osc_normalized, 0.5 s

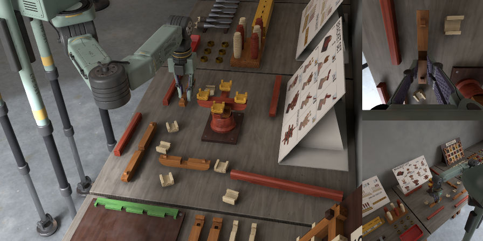R 502 157 53, 0 0 -100, 96 29 0, 19. Base. Camera 1242 -910 939, -46 64 -61, 84 53 -8

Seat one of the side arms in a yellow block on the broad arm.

[0.270, -0.209, 0.553, 0.000, 0.000, 0.000, 1.00, 0.000, 0.000, 0.000]
